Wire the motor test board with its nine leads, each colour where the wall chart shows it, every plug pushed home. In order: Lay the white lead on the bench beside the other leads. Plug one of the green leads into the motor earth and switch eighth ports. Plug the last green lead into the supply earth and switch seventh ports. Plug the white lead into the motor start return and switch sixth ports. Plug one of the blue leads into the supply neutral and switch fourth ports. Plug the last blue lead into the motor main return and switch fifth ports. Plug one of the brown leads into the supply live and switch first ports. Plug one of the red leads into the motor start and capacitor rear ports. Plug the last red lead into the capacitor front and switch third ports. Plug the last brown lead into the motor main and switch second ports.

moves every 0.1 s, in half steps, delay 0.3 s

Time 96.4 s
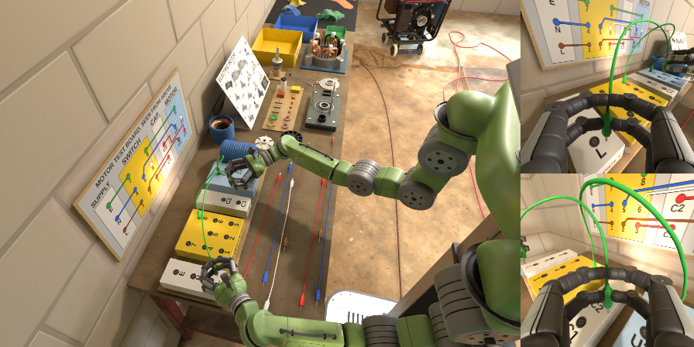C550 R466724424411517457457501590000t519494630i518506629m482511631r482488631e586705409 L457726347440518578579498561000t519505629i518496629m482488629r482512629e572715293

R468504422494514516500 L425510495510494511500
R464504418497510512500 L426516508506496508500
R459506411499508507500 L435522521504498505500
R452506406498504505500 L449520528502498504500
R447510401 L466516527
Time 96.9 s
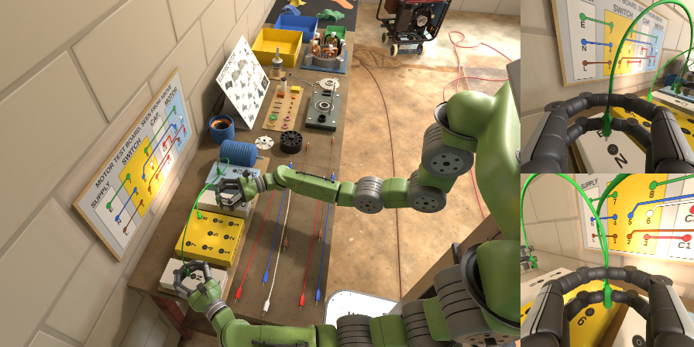C550 R455725404405502470470500595000t519494630i518506629m482511631r482488631e587711398 L436727346435501576576499565000t519505629i518496629m482488629r482512629e553713294

R443512407 L482508522
R442514419 L494502511
R449510442
R460508466e447476490
R475504485e463480495 Le496494500
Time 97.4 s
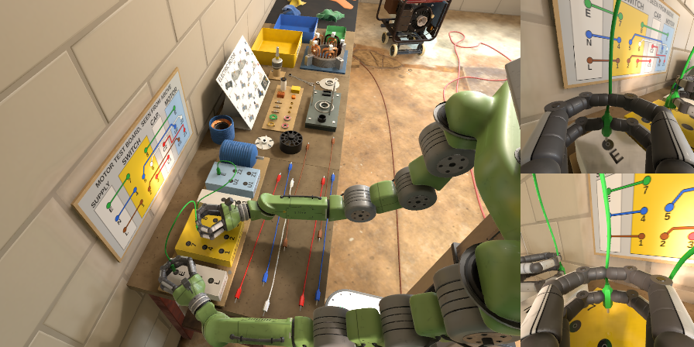C550 R438729378404499472472500596000t519494630i518506629m482511631r482488631e575712391 L427731351434500575575500566000t519505629i518496629m482488629r482512629e542708297

R492500497 L504498503
hold
hold
hold
hold
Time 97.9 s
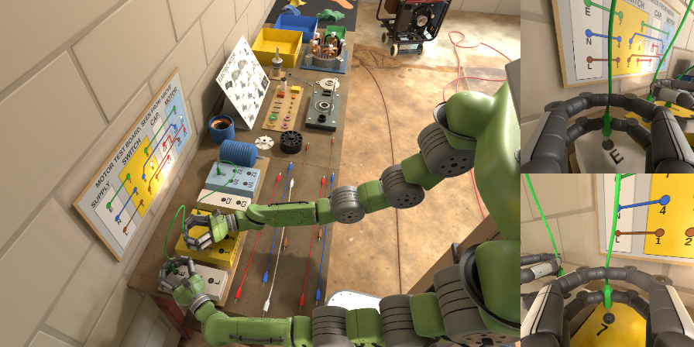C550 R433730375404499472472500596000t519494630i518506629m482511631r482488631e568709389 L427731351434500575575500566000t519505629i518496629m482488629r482512629e542708297

hold
L504496500
R504498503
hold
hold
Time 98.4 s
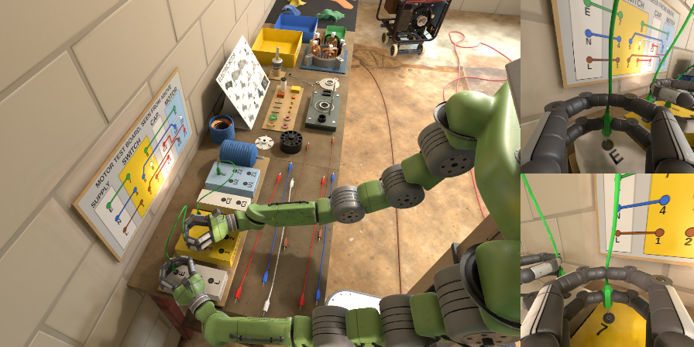C550 R433730375404500472472500596000t519493630i518506629m482511631r482488631e568709389 L427731351434500575575500566000t519505629i518496629m482488629r482512629e542708297

R503496501 L503498501
hold
R503498501
R503502501 L505500502
R503504501 L505504502
R504508500 L503508501
R504512500 L503510501
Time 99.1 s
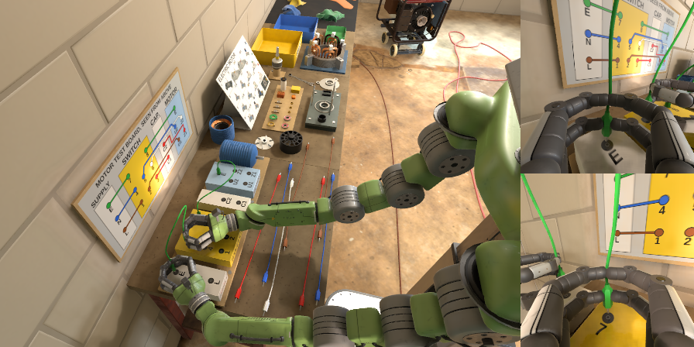C550 R433731375404500472472500596000t519493631i518506629m482511631r482488631e568709389 L427731352434500575575500566000t519505629i518496629m482488629r482512629e542708297

R502512499501500497500 L503512501
R502510499 L503512501
R503514501 L502510499499500498500
R503510501 L502510499
R503510501 L502508499
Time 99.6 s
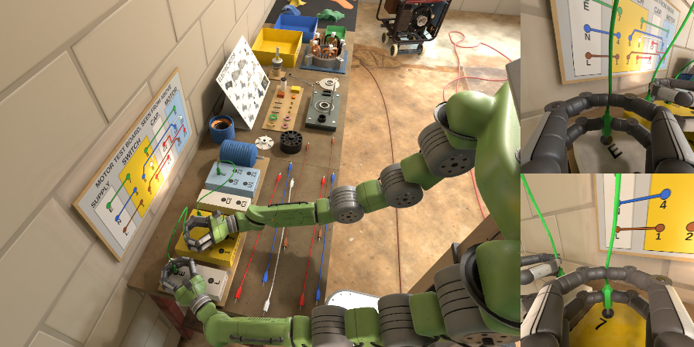C550 R433734375404501472472500596000t519493631i518506629m482511631r482488631e567709389 L427734352434499575575500566000t519505629i518496629m482488629r482512629e541708297

Lr500466470
hold
hold
hold
R503506501 L504504498
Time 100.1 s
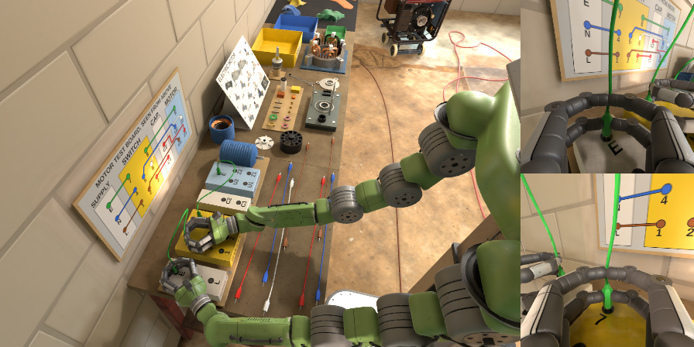C550 R433735375404501472472500596000t519493631i518506629m482511631r482488631e567709389 L427735352434500575575500566000t519505629i518496629m482488629r482511629e541708297

R503508501 L504506498
R504514500 L504512498m500534470
R505522502 L506520499
R507528501 L506526499
R507534501 L508532498
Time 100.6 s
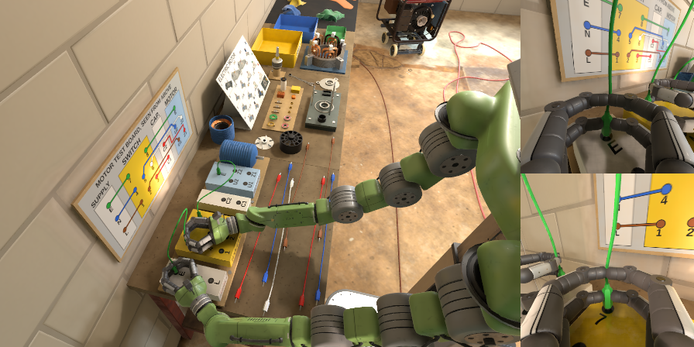C550 R433735375404500472472500596000t519493631i518506629m482511631r482488631e566709389 L427735352434500575575500566000t519505629i518496629m482488629r482511629e540708297

R507534501m500462463 L508534498
R510540502e494494501 L510538498m500534469
R509544500e496496500 L510542498
R507546501
L508544498
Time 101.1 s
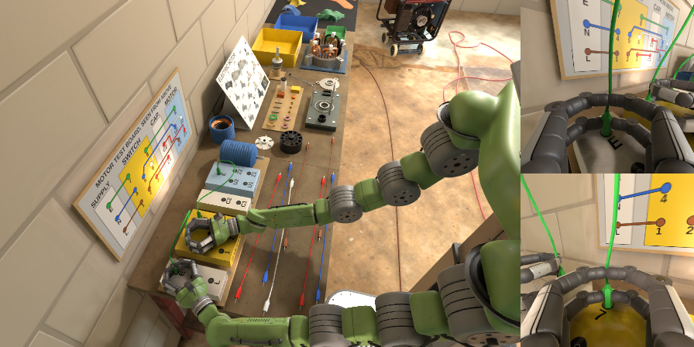C550 R434737375404498472472500596000t519493631i518506629m482511632r482489631e564708390 L428737351434498575575501566000t519505629i518496629m482488630r482511630e538706297

Lr500467468
hold
hold
hold
R507530501 L506528499
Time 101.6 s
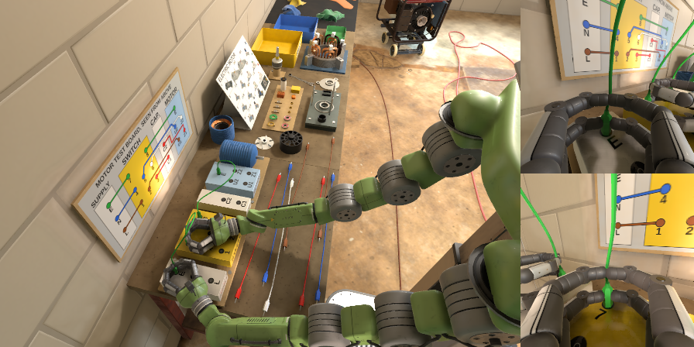C550 R434737375404498472472499596000t519493631i518506629m482511632r482489631e563708390 L428737352434498575575501566000t519505629i518496629m482488630r482511630e537705297

R504516500t499518483i500474477m500468471r500532472 L504516500t500483485i500528475m500530476r500472476
R504506500t499504493i500491492m500485487r500515488 L503508501t500497495i500509492m500514491r500487491
R504500500t500491499i500509501m500503497r500497498 L503500501t500510501i500490500m500497499r500504499
R504498500t500489500i500514502m500507498r500492499 Lt500513502i500485501m500493500r500508500
Rt500489502i500515503m500508500r500491500 L506498499t500513503i500484503m500492501r500508501
R517492503t500495502i500508502r500494501 L513494494t499510502i500492502r500507502
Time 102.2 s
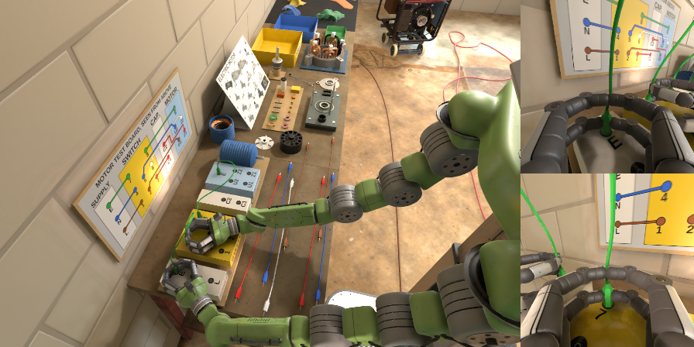C550 R434737375404501472472500596000t518492630i518506628m482512632r482489631e566709390 L428737351434501575575500566000t519507629i518496628m482488630r482511630e540707297

R531488510t500499500i500502500m500502500r500498500 L520492491t499508501m500498501r500502501
R544488519r500501500e543522507 L528488485m500500501
R553484524502498499500m500499500r500501500 L535486481496502502500r500499500
R557486527505496497500 L542484481492506502500m500501500r500499500
R555484527508494494500 L541486479488506499500t500498500
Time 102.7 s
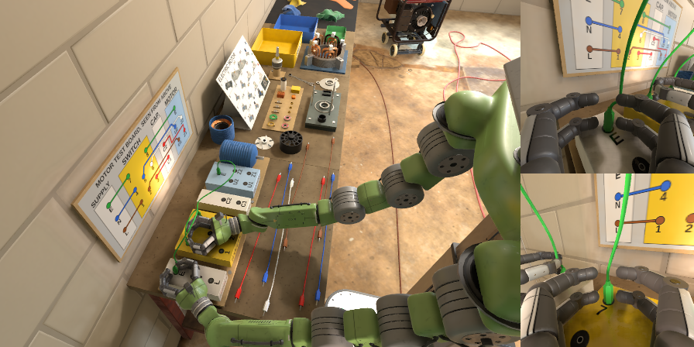C550 R437736376404501472472500596022t518481631i518519631m482519630r482481630e573712390 L429738350434501575575499566022t518519631i518481631m482481630r482520631e544710296

R548488528511492490500 L534488482486508498500t500496500
R544492533514490487500 L531492486483510497500t501496500
R545494534517488485500 L533492485478512495500
R547490535518486483500 L538490487475514494500t500499500
R554490539520484482500 L543488489473516495500
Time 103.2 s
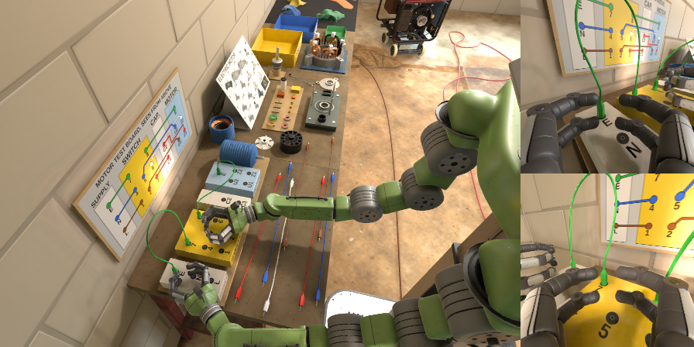C550 R452733383406510468467495594022t518481630i518519630m482518630r482482630e586711393 L439734344438509578579505562023t518520631i518481631m482481631r482519631e553712293

R558490544522482481500 L548488489471516494500
R557492546523482478500 L550490490468516493500e513498499
R555494547525482477500 L551494492466518494500
R556496549527482477500 L550496494466518494500
R559498550527482477500 L551498496468518493500
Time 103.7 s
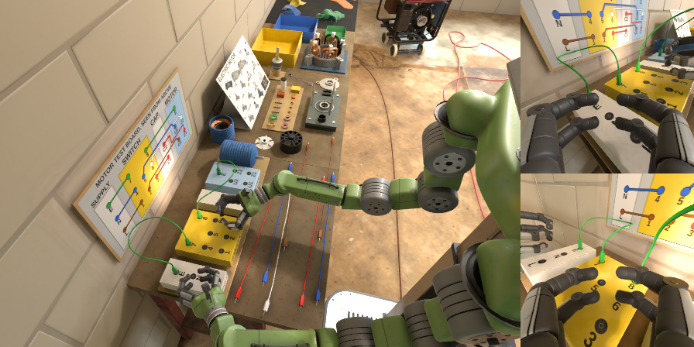C550 R466732394415532459453484587022t518481630i518519630m482518630r482482630e593704396 L450733341450533580586515548022t518519631i518481631m482481631r482519631e559711291

R561500551526480475500 L556500496467520491500
R563502555526478475500 L560502496465520492500
R565504558528478474500 L565504496461522492500
R570506560531478472500 L567508497458522491500
R574512565532476470500 L569514497458524491500
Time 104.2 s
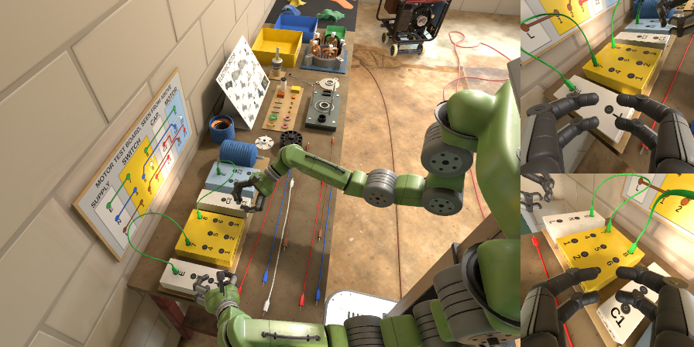C550 R482732408432560458435478573022t518481630i518519630m482518630r482482630e594698400 L464733338465560572594521528022t518519631i518481631m482481631r482519631e563709292

R579516569534474469500 L575520496456526490500
R582522572538472467500 L575526496453526489500
R584528571537472465500 L574534494453526489500
R583536569537472465500 L572544493453526489500
R581546564538472467500 L567550493453526489500
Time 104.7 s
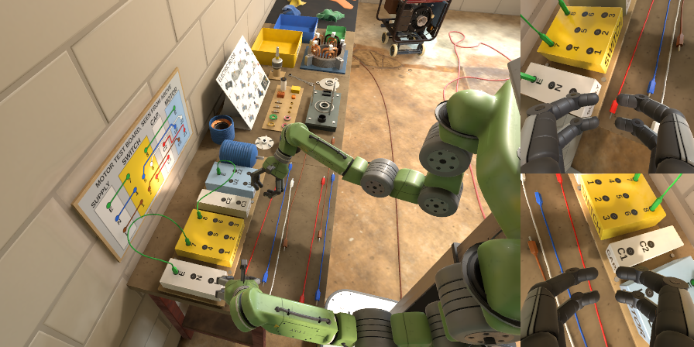C550 R503737427460586468416480550022t518481630i518519630m482518630r482482630e592692405 L483738336483586547598519499022t518519631i518481631m482481631r482519631e568706296

R570552551532474470500 L555550494457524489500
R557552537528480474500 L541546494463520491500
R533540520518486483500 L525532497475514494500
R515526504511490490500 L513518499488508497500
R505512497
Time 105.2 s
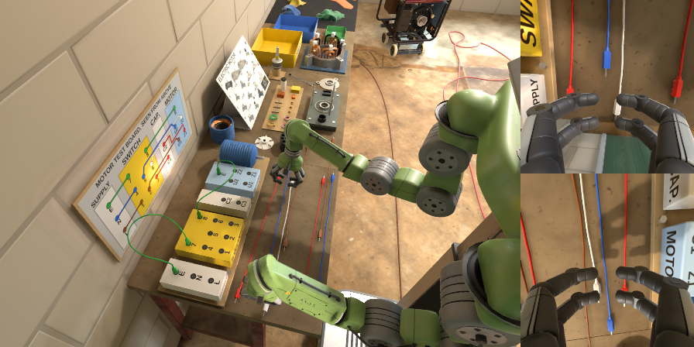C550 R526749445494600493403496525022t518481630i518519630m482518630r482482630e593695405 L501750332498600509596505472022t518519631i518481631m482481631r482519631e572706300

L504502498
hold
R501498497 L502500499
hold
hold
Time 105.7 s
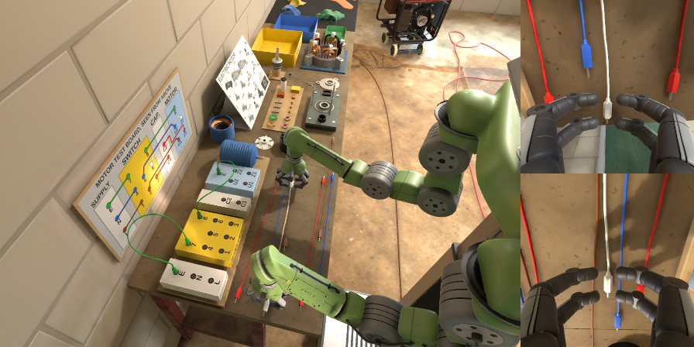C550 R529754447500600500402500519022t518481630i518519630m482518630r482482630e593696404 L503754332500600500594500467022t518519631i518481631m482481631r482519631e572706301

R499500498
R500500496 L501500497
hold
hold
hold
R502502499 L503502501
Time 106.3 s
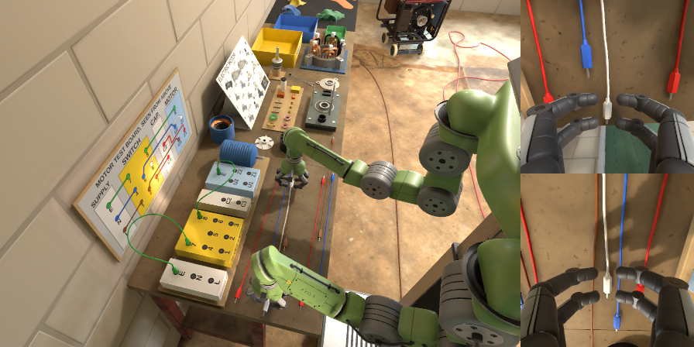C550 R529754446500600500402500519022t518481630i518519630m482518630r482482630e593696404 L503754332500600500594500467022t518519631i518481631m482481631r482519631e572707301

R503508501 L503508505
R503518501 L503516505
R504524500500498500500 L504524503
R502526499 L503530501
R502526499 L503528501
R502520499 L502520499
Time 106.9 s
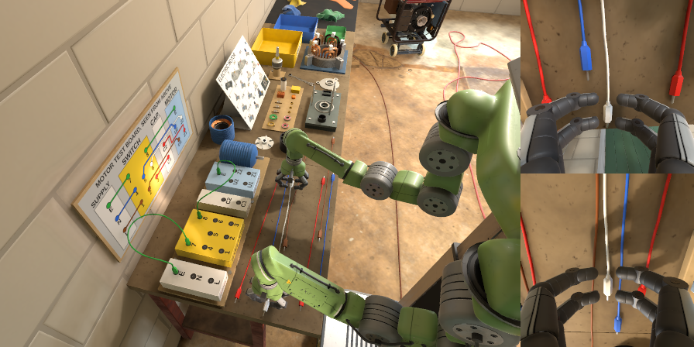C550 R529758446500600500402500519022t518481630i518519630m482518630r482482630e593698404 L503758333500600500594500467022t518519631i518481631m482481631r482519631e572708301

R501512497 L502512499
hold
Rt500500501
L502504499
Rt500502501i500498501m500498501r500503500 Lt500498500i500503500m500503500r500497500
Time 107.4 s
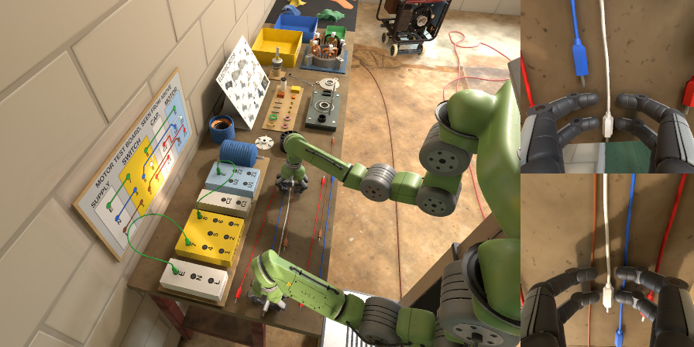C550 R529762446500600500402500518021t518481630i518519630m482518630r482482630e593700404 L503762333500600500594500467021t518519631i518481631m482482630r482518630e573710301

Rt500504501i500495501m500496501r500505501 Lt500495500i500505500m500505500r500495500
Ri500495500m500496500r500505500
R504506498t500504500i500495500m500495500r500505500 Li500505500m500505500r500495500
Rt500503500i500495500m500495500r500506500 Lt500497500i500505500m500502500r500500501
Rt500503500i500495500m500495500 Lt500497500i500505500m500499500r500501500
Rt500503501i500495500m500501500r500500499 Lt500497500i500505500
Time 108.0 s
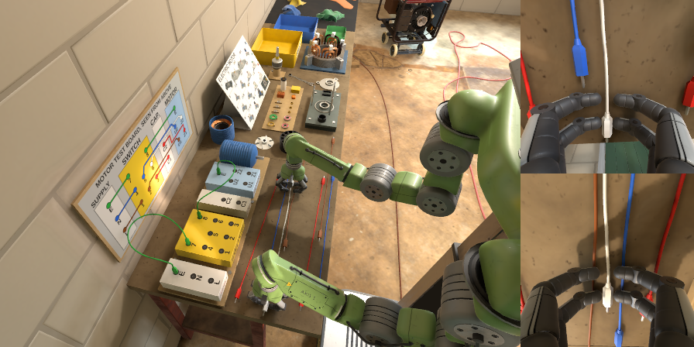C550 R529762447500600500402500518014t518484630i518515631m482515630r482486631e593699404 L503763333500600500594500467012t518514630i518486630m482486630r482515630e573710301

Rt500504501i500495500m500501500 Lt500497500i500505500
Rt500504500i500494499r500500499 Lt500497500i500505500
Rt500499500i500494499 Lt500496500i500505500
Ri500494499 Li500505500
Ri500495500 Lt500496500i500503500
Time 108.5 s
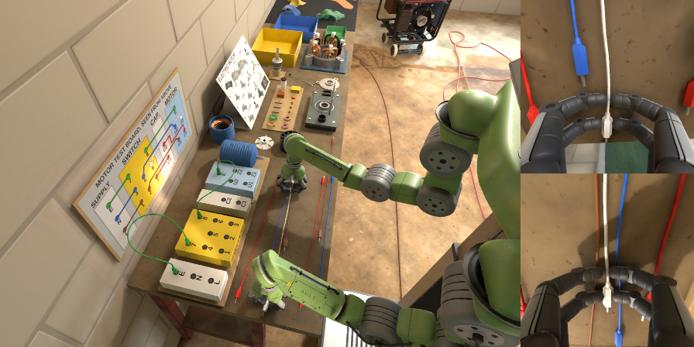C550 R529762447500600500402500518004t518489630i518509631m482515631r482487631e593700404 L503763333500600500594500467002t518510630i518492630m482485630r482515630e573710301

Rt500499501i500497500 Lt500491493i500515490m500514492r500486492
Rt500503499i500495496m500495498r500506497 Lt500482486i500527477m500527481r500473481
Lt500476478i500534464m500534470r500467471
Lt500479482i500531470m500530477r500470477
Lt501480483i500530471m500531476r500469476
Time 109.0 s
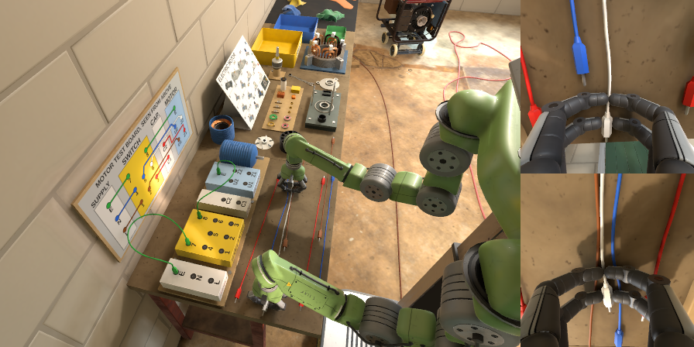C550 R529762447500600500402500518000t518488630i518504631m482514630r482487630e593700404 L503763333500600501594500467000t518508630i518494630m482488628r482513628e573710301

Rr500505498
Lt501480483i500530470m500531475r500468475
Lt500479482i500531469m500532474r500467474
Lt500478481i500532467m500532473r500467473
hold
Lm500533473
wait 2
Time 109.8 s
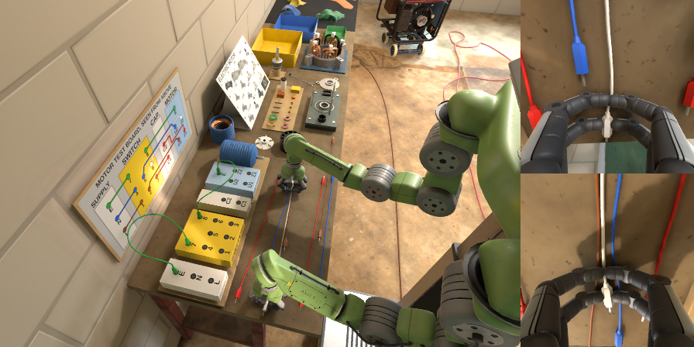C550 R529762447500600500402500518000t518489629i518505631m482514630r482487630e593700404 L503762333500600500594500467000t517506629i518496629m482488628r482513628e573710301

R503500496 L502496499
R501496497 L498486501t501478480
R497486499499502503500 L490466502504498500500m500533472r500466471
R495472498498506510500 L481450507511496499500i500533467e479484503
R488460499492512521500t500503499i500494496m500495498r500505498 L469438510521490497500m500533471e466482503
R482454500488516532500i500493496m500494498r500506498e523504498 L458432513533484496500t501477480e458474495
R477452502485518543500t500504498i500492495m500493497r500507497 L451436514543478493500i500533466
R471450505481518549500t500505498i500491494m500492496r500508496 L449444513547474491500
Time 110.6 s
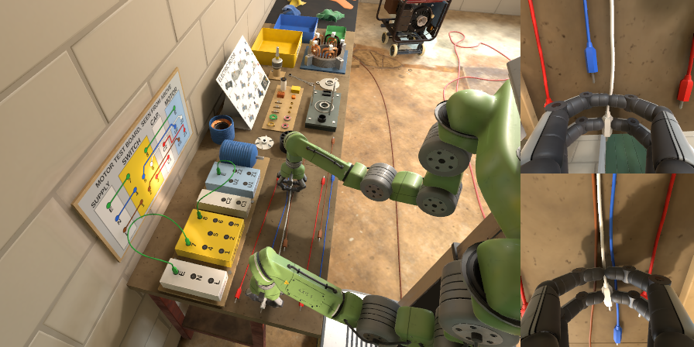C550 R528758446495600499402495521000t518489629i518505631m482513630r482488630e595698403 L500755335501600506595501470000t518506630i518496630m482489629r482512629e568706302

R468450506476518549500i500490494r500509496 L441446516548470489500
R466454507472516548500t500506497i500489493m500491495r500510495 L434448520548468489500
R464458508468514546500i500488492m500490494r500511494 L429450527547468491500
R464460508467514544500t500507496i500487492m500489494r500512494 L427454534546466494500
R464462508467516542500t500508496i500486491m500488493r500513493 L436464539545466497500
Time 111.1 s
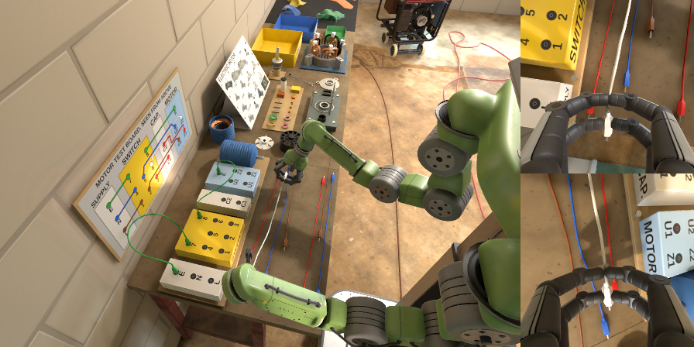C550 R518744447454588486417463541000t518490630i518505631m482513630r482488630e603700403 L485738341503589546600500494000t519506629i518496629m482489629r482513629e556699298

R464468508469520537500m500487493 L452474538543468502500
R466470507471522531500t500509495i500485489m500486492r500514492 L467482538538470506500
R469474505471524527500t500510494i500484488r500515491 L477490535536472510500
R469478505473526523500i500483488m500485491r500516490 L483494534535474513500
R469482504477526522500t500510494m500484491r500517490 L490496536534476515500
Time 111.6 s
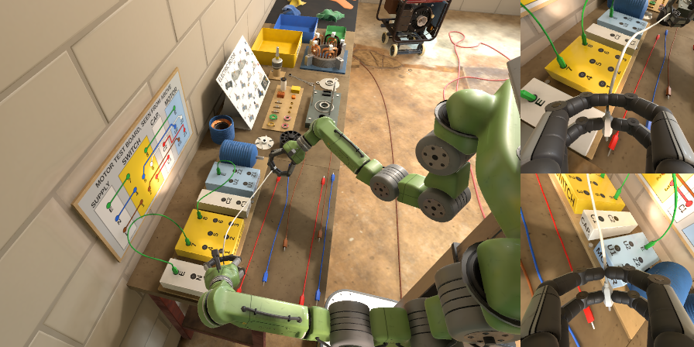C550 R507734450422557474443452566000t518490630i518505631m482512630r482488630e604703405 L467727351487563576597492522000t519506629i518496629m482489629r482513629e552700296

R468482502481526520500t500511493i500481486m500483490r500518489 L495500536530480517500
R468486502482528517500 L496502535529482520500
R468486502482530517500t500512492i500480485m500482488r500519488 L498500534529484520500
R471488498483530517500i500479485m500481488 L500502533527486520500
R471492496487528515500t500513492i500479484r500520487 L502504532525488519500
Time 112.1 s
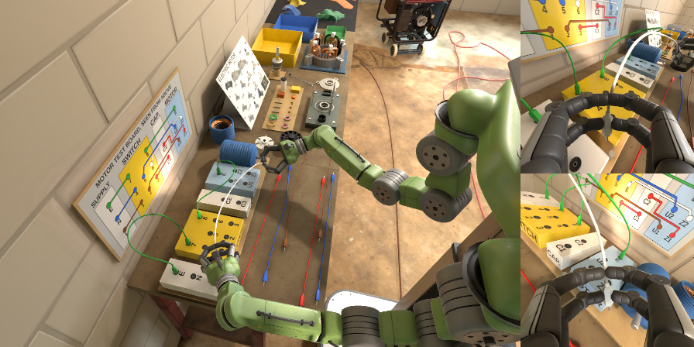C550 R496727452407533487474461588000t518490630i518505631m482512630r482488630e605706402 L462725362462532587591494542000t519505629i518496630m482489629r482513629e562709296

R472494493489528514500t500513491i500478483m500480487r500521486 L501502530522490518500
R472496493488528512500t500514490i500477482m500479486r500522485 L501502530518492516500
R475498494490526511500m500478485 L502504532512494512500
R477500493492526511500t501515490i500476481r500523484 L502504537508498507500
R479500492492526511500i500475480m500477484r500524483 L499504540504500505500
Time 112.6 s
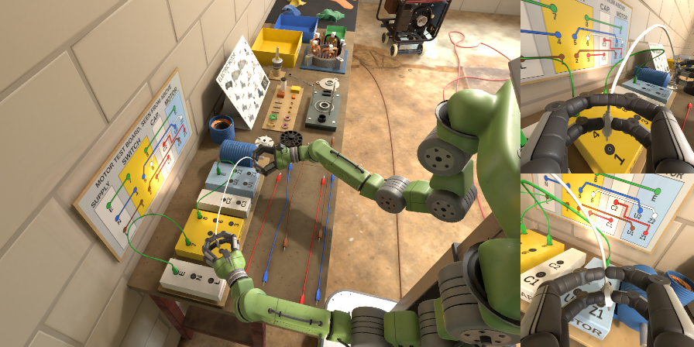C550 R488725452402521507501471596000t518490630i518505631m482512630r482488630e607708396 L461724371450508586587498550000t519505629i518496629m482489629r482513629e567716298

R480502494493526512500t500516489i500475479m500476483 L496506548
R478506495494526511500i500474478r500525482 L493508556
R479508497493526510500t500516488m500475482r500526481 L490510560
R478506501493524510500t500517488i500473477 L489510558
R478506506493526510500t500517487i500472476m500474481r500527480 L487510552500498500500
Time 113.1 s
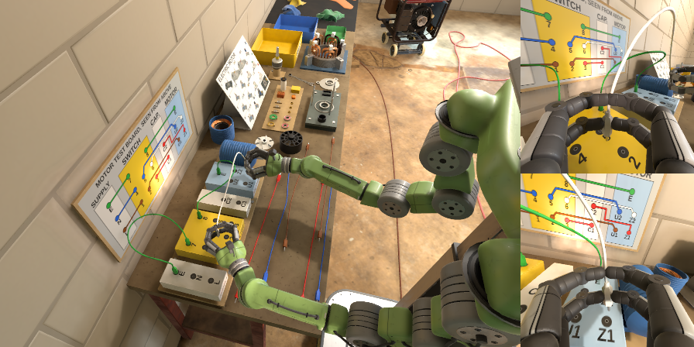C550 R481726451406511531529481594000t518491630i518505631m482512630r482488630e607708394 L460726384449500586586500551000t519506629i518496629m482489629r482513629e563716303

R479506507494528511500t500518487i500472475m500473480r500528479 L487510548
R482506508494528511500t500518486i500471474m500472479 L489508538500500500500
R482508513495528509500m500472478r500529478 L490506527
R483508515495530509500t500519485i500470473m500471477r500529477 L493504514
R483508517496532511500i500469472r500530477 L498502505
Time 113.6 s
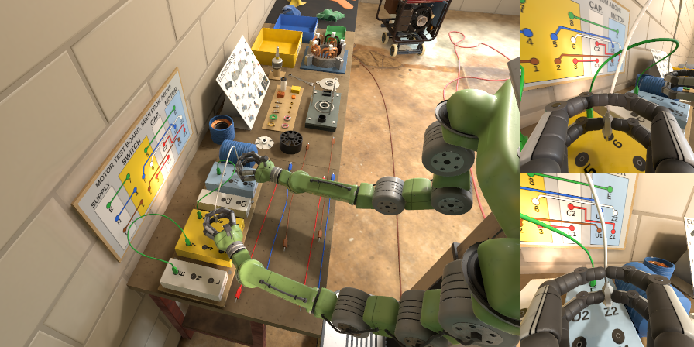C550 R475728453414505551550490586000t519491630i518505631m482512630r482488630e598704395 L456729397448500586586500552000t519506629i518496629m482489629r482513629e556713311

R485506516496530511500i500469471m500470476r500530476
R488504512497524508500t500520484i500468470m500470475r500531475 L502498499
R493502508498516505500m500469474r500531474
R496500506t500521483i500468469m500469473r500532474
Ri500467468m500468473r500532473
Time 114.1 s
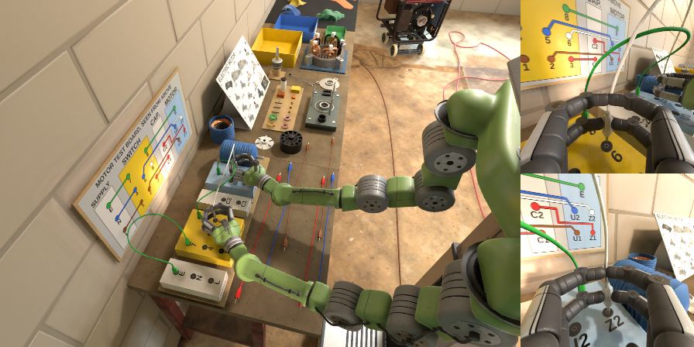C550 R470730458431500572572498569000t519491630i518505631m482512631r482488630e584703395 L455731401448500586586500552000t519506629i518496629m482489629r482513629e554712312

Rt500522482i500467467m500468472r500533472
Ri500466466m500467471
Rt499522481i500466465m500467470r500534470
hold
Rt500523480i500465464m500466469r500535469
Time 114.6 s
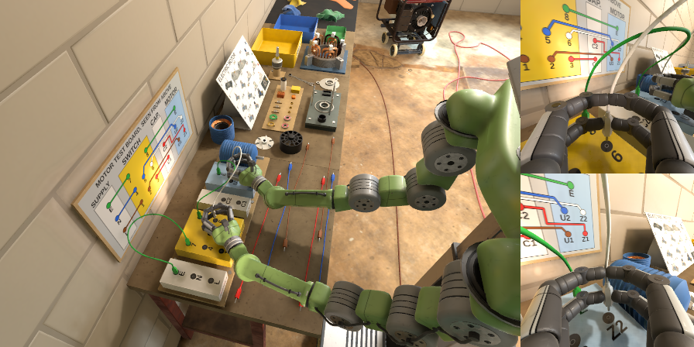C550 R469731459434500575575500566000t519492630i518505631m482512631r482489630e581703396 L455730401448500586586500552000t519506629i518496630m482489629r482513629e554712312

Rm500465468
Ri500465463m500465467r500535468 L502496499
Rt500524479i500465462r500535467
hold
hold
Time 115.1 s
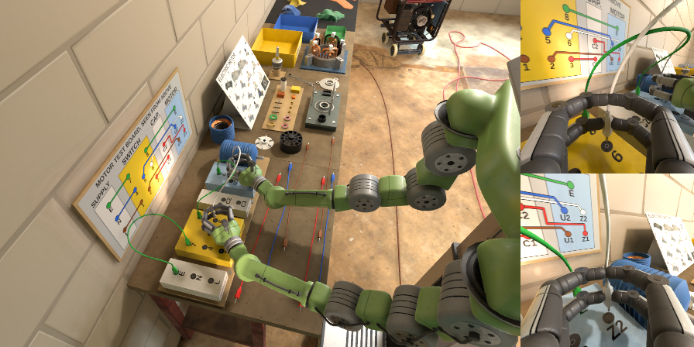C550 R469731459434500575575500566000t519492630i518504631m482512631r482489630e581703396 L455730401448500586586500552000t520506630i518496630m482489629r482513629e554712312

L503498496
R503500496 L505500496
R505504496497502499500 L505504496
R504508498495502498500 L503508496
R502512499 L501512497
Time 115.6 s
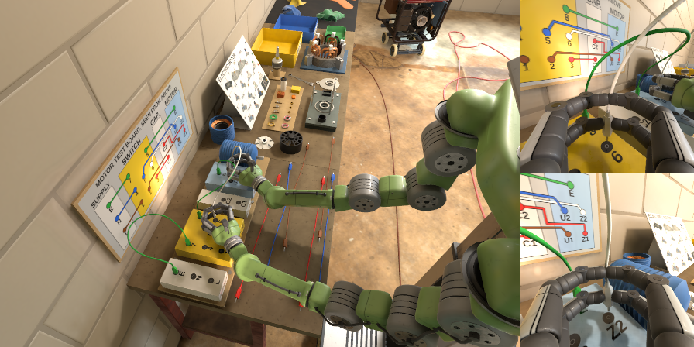C550 R469731459434500575575500566000t519492630i518504631m482512630r482489630e581703396 L455730400448500586586500552000t520506630i518496630m482489629r482513629e554712312

R502516499497500499500 L501514497t499477479
R502516499 L502514499
R502512499 L504514498
R504510498 L504510498
L502510499
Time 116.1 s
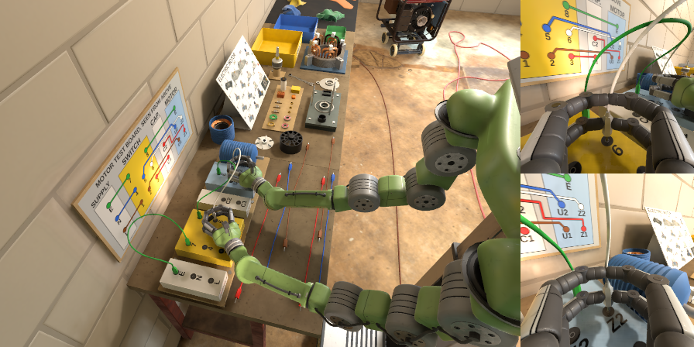C550 R470734459435503576576501565000t519492630i518504631m482512630r482489630e580703396 L455734400448500586586500552000t520506630i518496630m482489629r482513629e554712312

R502510499 Lr500466469
hold
hold
R504510498 L504506498
R504514498 L503508496
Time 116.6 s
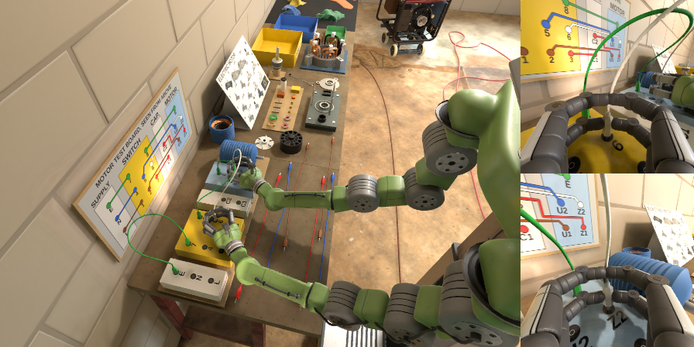C550 R469735459435503576576502565000t519492630i518504631m482512630r482489630e580703396 L455735400448500586586500552000t520506630i518496630m482489629r482513629e553712313

R505520497 L503514496
R507520497 L505522496
R507528497 L506528495
R509536496 L506532495
R509542496 L506534495m500534469
R509544496 L506538495
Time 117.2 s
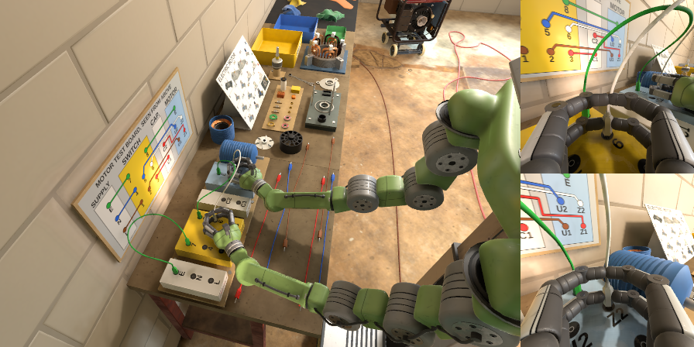C550 R470736459435502576576502565000t519492630i518504631m482512631r482489630e579704396 L455736400448499586586500552000t520506630i518496630m482489630r482513630e552712313

R511542495 L506540495
Rm500465466 L508542494
R509544496
hold
hold
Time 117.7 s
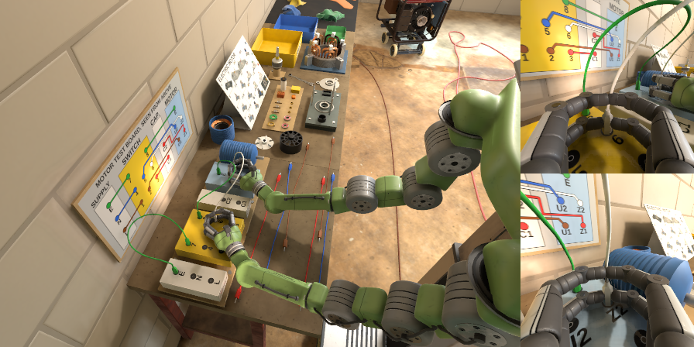C550 R470738459435500576576503565000t519492630i518504631m482512631r482488631e578705396 L456737400448498586586501552000t520506630i518496630m482489630r482512630e551712313

Lm500534468
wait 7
R507530497 L505528496
R504516498t499519484i500471471m500470473r500531473 L504516498t499481484i500528475m500529476r500471476
R502508499t499505494i500490489m500486489r500515489 L504508498t499495494i500509491m500513491r500486491
R502502499t499492500i500510498m500503498r500497498 L502502499t499509500i500490500m500496499r500502499
R504500498t499489501i500515500m500507500r500493500 L504500498t499512500i500485500m500492500r500506500
Rt500489502i500516501m500508500r500491500 Lt500513501i500483502m500491501r500507501
